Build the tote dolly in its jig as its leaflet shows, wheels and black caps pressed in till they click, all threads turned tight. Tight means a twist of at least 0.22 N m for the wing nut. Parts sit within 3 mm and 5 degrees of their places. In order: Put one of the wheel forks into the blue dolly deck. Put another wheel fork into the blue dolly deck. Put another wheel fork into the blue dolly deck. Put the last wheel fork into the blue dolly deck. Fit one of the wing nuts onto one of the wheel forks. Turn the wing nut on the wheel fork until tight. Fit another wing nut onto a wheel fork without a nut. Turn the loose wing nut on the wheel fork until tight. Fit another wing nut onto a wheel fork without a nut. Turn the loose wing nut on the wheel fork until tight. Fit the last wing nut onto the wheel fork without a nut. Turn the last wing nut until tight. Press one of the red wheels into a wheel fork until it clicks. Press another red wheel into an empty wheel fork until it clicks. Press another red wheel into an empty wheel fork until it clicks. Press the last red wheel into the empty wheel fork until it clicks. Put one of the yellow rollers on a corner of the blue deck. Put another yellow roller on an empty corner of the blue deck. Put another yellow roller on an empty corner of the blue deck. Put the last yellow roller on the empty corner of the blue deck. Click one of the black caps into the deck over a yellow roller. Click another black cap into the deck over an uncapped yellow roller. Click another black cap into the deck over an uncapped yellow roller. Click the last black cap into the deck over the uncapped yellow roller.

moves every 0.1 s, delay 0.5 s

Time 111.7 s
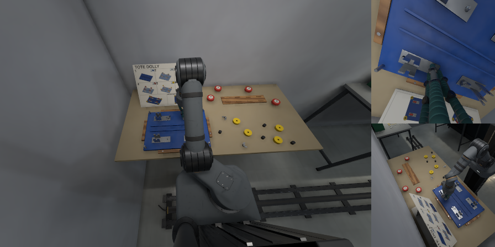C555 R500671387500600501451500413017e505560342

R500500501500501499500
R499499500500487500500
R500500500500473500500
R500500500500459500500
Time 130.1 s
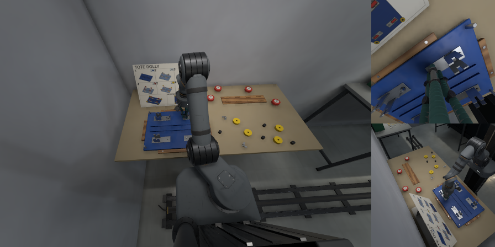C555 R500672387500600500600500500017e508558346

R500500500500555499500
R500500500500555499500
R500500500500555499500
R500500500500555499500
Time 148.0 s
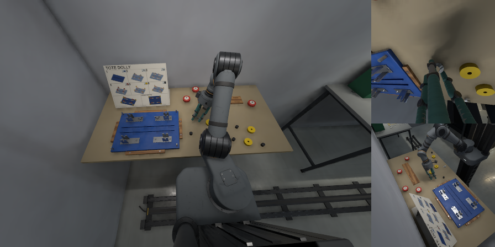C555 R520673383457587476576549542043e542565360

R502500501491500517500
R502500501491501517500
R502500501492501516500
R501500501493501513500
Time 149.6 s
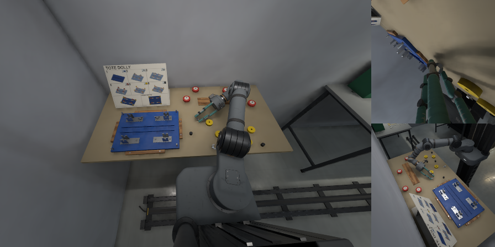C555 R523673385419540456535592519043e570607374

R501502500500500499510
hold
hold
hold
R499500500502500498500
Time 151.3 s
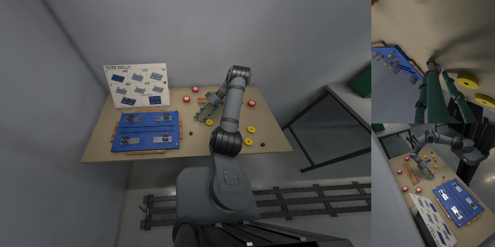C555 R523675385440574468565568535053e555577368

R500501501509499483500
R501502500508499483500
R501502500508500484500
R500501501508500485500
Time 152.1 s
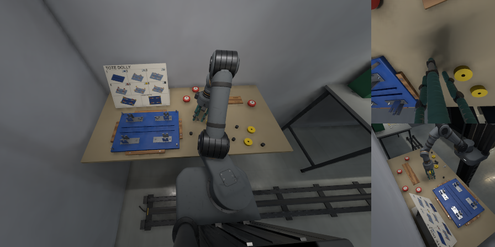C555 R524676385487599493587515547053e531558353

hold
R500500500
R500501500
R501504499
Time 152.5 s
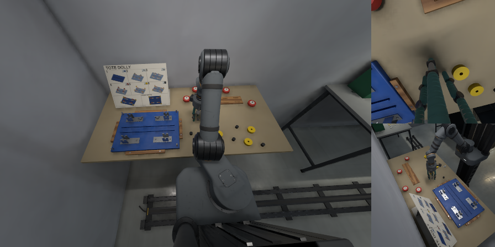C555 R523676385499600500588501548053e524556349

R501505499500501500500
hold
hold
R500500500501500500460
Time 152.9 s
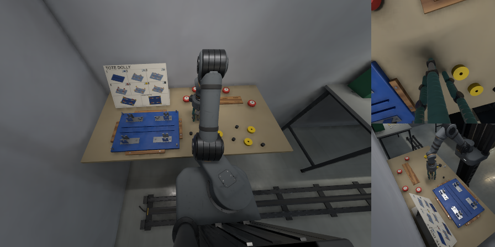C555 R523676385500600500588500548053e523556349

R500500500500500500460
R500500500500500500460
R500500500500500500460
R500500500500500500460
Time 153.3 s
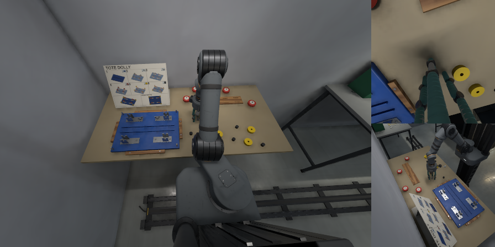C555 R524678385500600500588500547053e523557350

hold
hold
hold
hold
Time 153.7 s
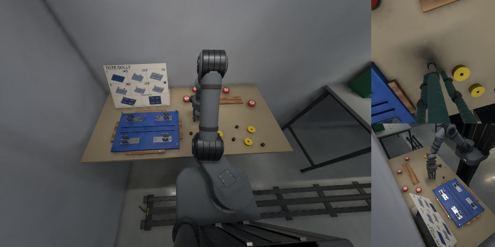C555 R524678385500600500588500547036e523557350

hold
hold
hold
R500487500e496494490
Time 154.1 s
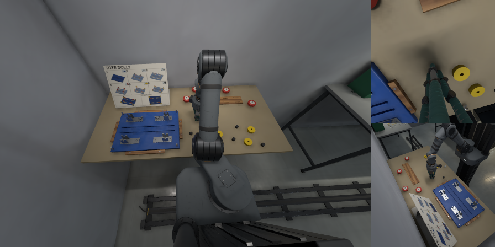C555 R524678385500600500588500547018e523557350

R499473499500499500500e496487482
R491463495500496499500
R482462491500493499500
R469470486499489500500
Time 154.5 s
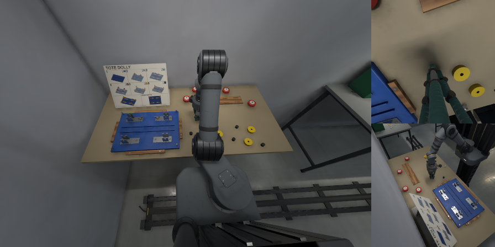C555 R524678385500600500588500547017e523557350

R459482481499485500500
R453491479499482500500
R452496478499482500500
R453499478499482500500
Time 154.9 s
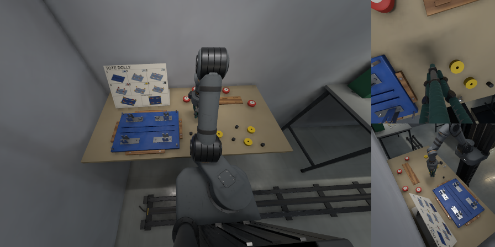C555 R520664383500600501585499552017e520550339

R453500478500482500500
R453500479500482501500
R453500479500482501500
R453500479500482501500
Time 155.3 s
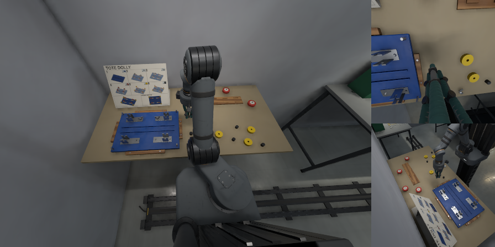C555 R501658374500600500570500571017e510546331

R453500479500482500500
R453500478499482500500
R454501478499483501500
R453501479500483501500
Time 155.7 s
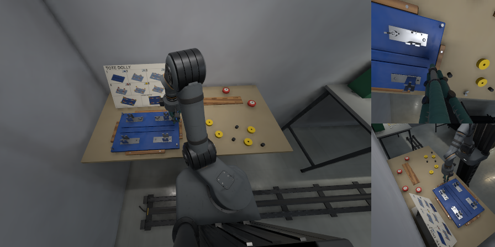C555 R478658364500600500545499589017e499546324

R453500479500482501500
R453500479500482501500
R453501478500483501500
R454502479500483501500
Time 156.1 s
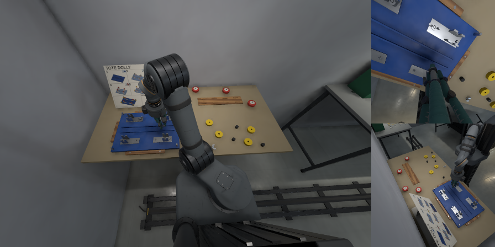C555 R457659354501600500519500598017e488548320

R456505480500483501500
R462508483500485501500
R472509488500487501500
R485506494500479501500
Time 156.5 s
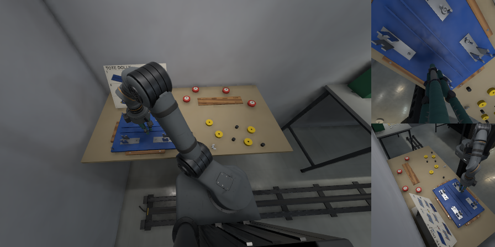C555 R436659344501600500492500600017e476551315

R495502498499467501500
R500500500499457501500
R501500501500451500500e501500501
R500500501500448500500
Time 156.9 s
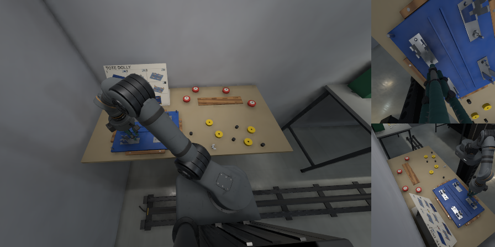C555 R423662338501600500473500596017e466557312

R500499500500449500500
R501500501500455500500
R501500501499464500500
R500500499499479500500
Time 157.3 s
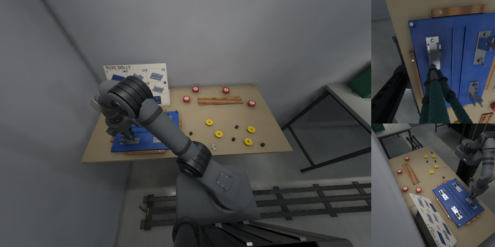C555 R421662338500600500422500563017e465558313

R499500499
hold
hold
R504508505501500499500
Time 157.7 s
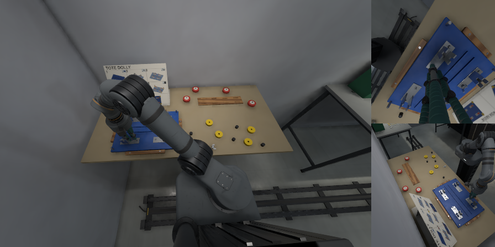C555 R422662338500600500400500501017e466558315

R506515509
R504515508
R501511503
R500510500
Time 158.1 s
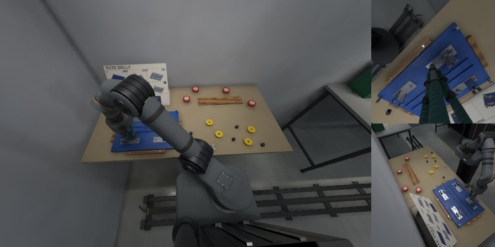C555 R421662338500600500400500495017e467558315

R500510499
R500508500
R500504500
R500502500
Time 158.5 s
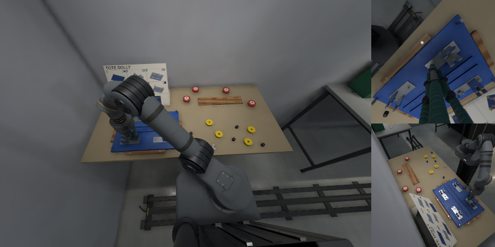C555 R423668340501600500400501495017e465561317

hold
hold
R500502500500507501500
R500502500500517501500
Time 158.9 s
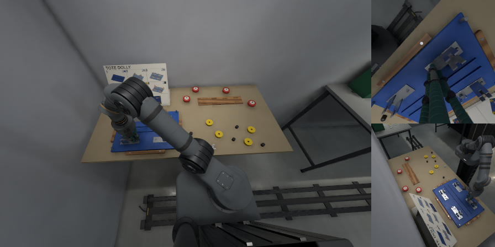C555 R423671340501600500400501495017e464562318

R500502500500530500500
R500502500500540500500
R500502500501547500500
R500502500501551500500
R500502500501552501500
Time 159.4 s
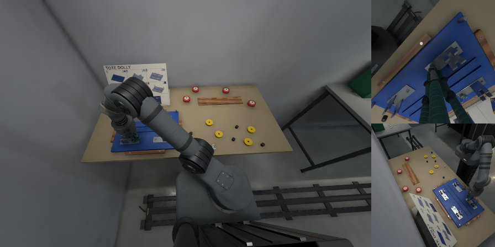C555 R423671340500600500400500506017e464562318

R500502500501553501500e496500494
R500502501501553500500
R500502500501552500500
R500502501501553500500
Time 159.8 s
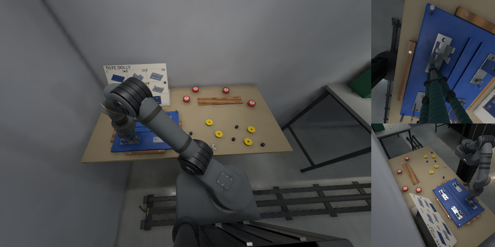C555 R423671340501600500419500559017e463562317

R499502501501553500500
R500502501501552500500
R500502501501552500500
R500502501502553500500
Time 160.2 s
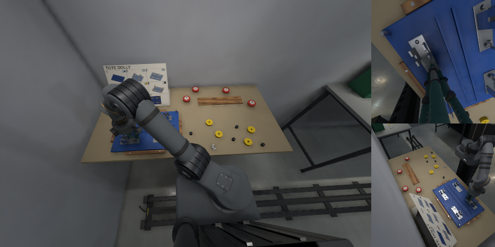C555 R423671341501600500485500599017e462562315

R500501501502553500500
R500501501502553500500
R500501501502553500500
R500501501502552500500
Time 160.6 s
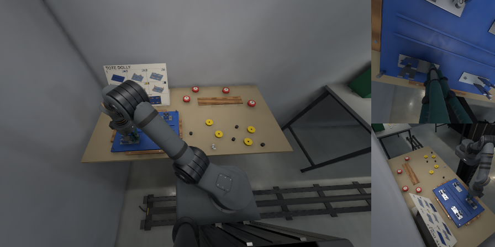C555 R424671340500600499567500575017e462562314

R500501501501552499500e496505492
R500501501501552499500
R500501501501552499500
R501501501501552499500
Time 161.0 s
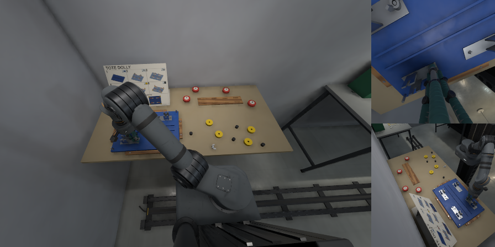C555 R424671340500600499599500515017e461562312

R501501501501552499500
R501501501501552499500
R501501501501551499500
R501501501500546499500
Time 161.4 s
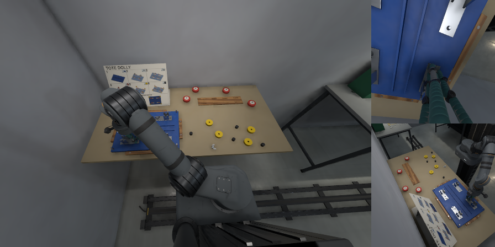C555 R423671340500600500580500440017e461564310

R501501501500540499524
R501501500500530499500
R501501500500519500500
R500500500500509500500
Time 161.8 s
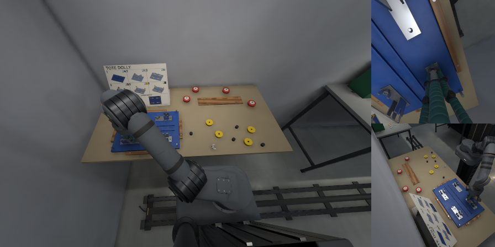C555 R423671340500600500514500401017e460565308

R500500499500500500500
R500500500500487500500
R500500500500473500500
R500500500500459500500
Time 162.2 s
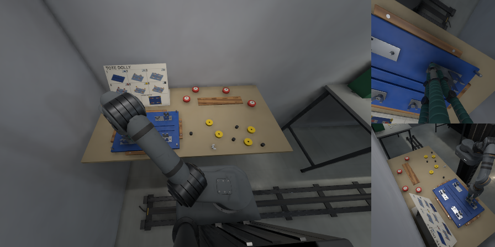C555 R423672340500600500462500407028e460566307

R500500500500450499500
R500500500499446499500
R500500500499446500500
R500500501499446500500
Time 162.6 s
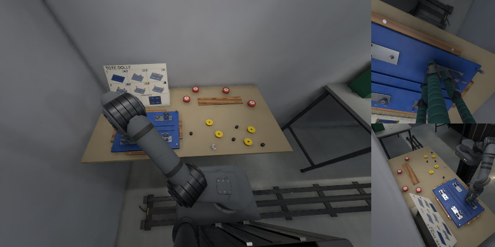C555 R423672340500600500470500404041e460566307

R500500500499445500500
R500500500499445500500e501499502
R500500501499445500500
R500500500499445500500
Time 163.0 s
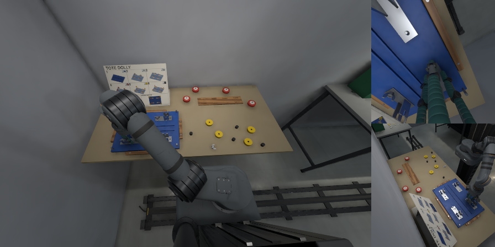C555 R423672340501600501544500410041e460564309

R500500501499445500500
R500500501499446500500
R500500500500446500500
R500500499500446500500
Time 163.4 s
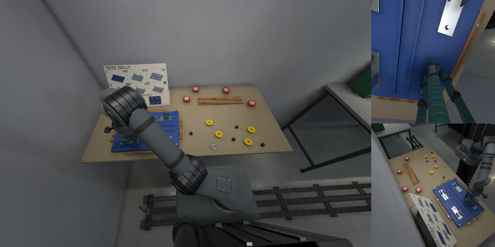C555 R423672340500600500596500472041e460563310

R500500500499445499500
R500500501499445499500
R500500501499446500500
R500500500499446500500
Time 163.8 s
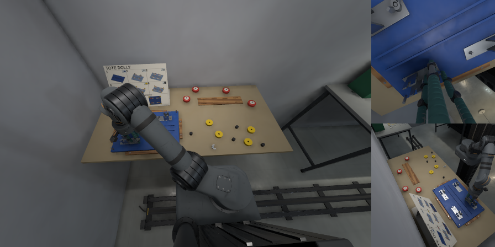C555 R423672340500600501580499560041e461562313

R500500500499445499500
R500500500499445499500
R500500500499445500500
R500500500499446500500
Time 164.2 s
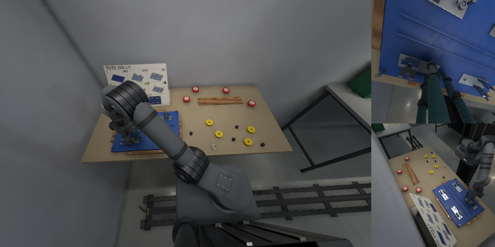C555 R423672340500600501510499600041e462562315

R500500500499446500500
R500500500499447500500e501500500
R500500500500451500500
R500500500500463500500
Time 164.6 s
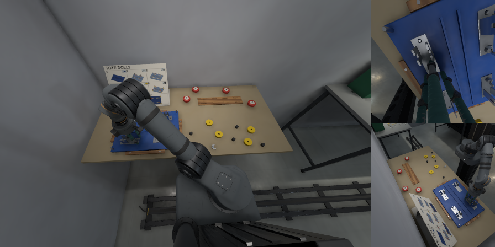C555 R423672340501600500433500574041e463562317

R500500501500475500460
R500500501500485500500
R500500500500493500500
R500500500500497500500
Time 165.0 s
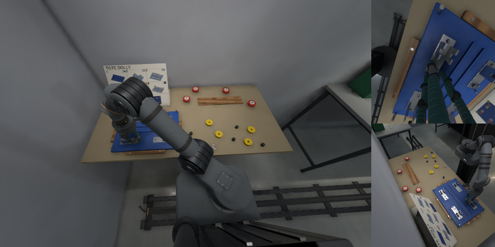C555 R423672340500600500401500513041e464562317

R500500500
hold
hold
hold
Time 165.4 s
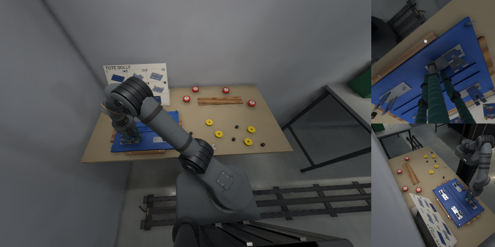C555 R423671341500600501402500479033e464562318

hold
R500500501501520500500
R500500501501541500500
R500500501501551500500
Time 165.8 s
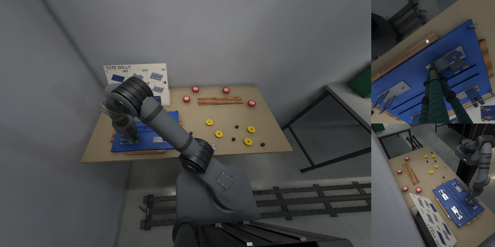C555 R423672340500600500403500477018e464562318

R500500501501554500500
R500500501501555500500
R500500501501555499500
R500500501501555499500
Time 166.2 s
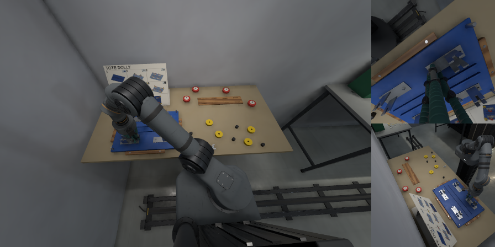C555 R423672340500600500400500497017e464562318

R500500501502555499500
R500500501502555499500
R500500501501555500500
R500500501501556500500
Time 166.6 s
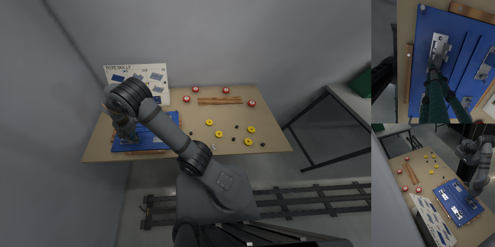C555 R424672340500600499429500570017e463562317

R500500501501556500500
R500500501501555500500e496502492
R500500501500555500500
R500500501500555500500
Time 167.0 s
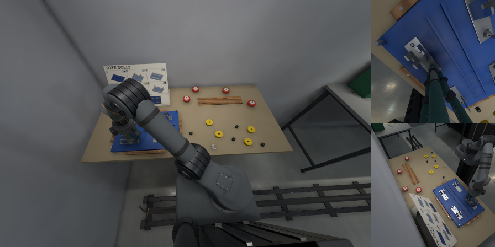C555 R423672340500600500504500600017e462561315

R500500501501555500500
R500500501501555500500
R500500501500555500500
R500500501500555500500
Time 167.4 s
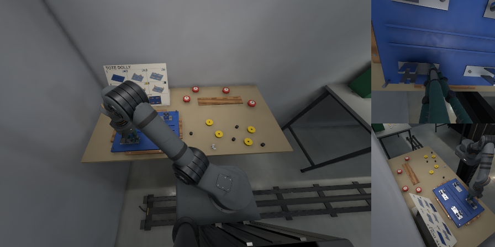C555 R423672340500600500577500564017e461562313

R500500501501555500500
R500500501501555500500
R500500501501555500500
R500500501501555501500
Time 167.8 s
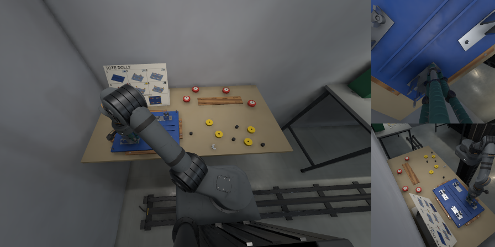C555 R423672340500600500599500486017e460563311

R500500501502554501500
R500500500502549500500
R500500500501543500524e499505493
R500500500501531500500
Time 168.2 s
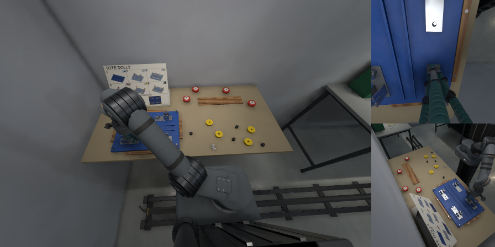C555 R423672340501600500556499417017e460565310

R500500500501520500500
R500500499500510500500
R500500501500501500500
R500500500500487500500
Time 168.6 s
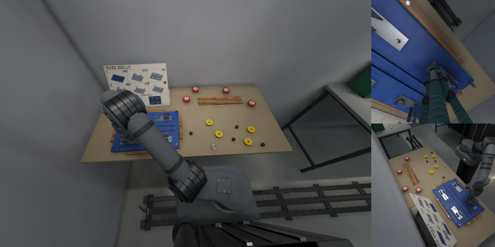C555 R423672340501600500482500402017e460566308

R500500500500473500500
R500500500500459500500
R500500500500449500500
R500500500499446500500
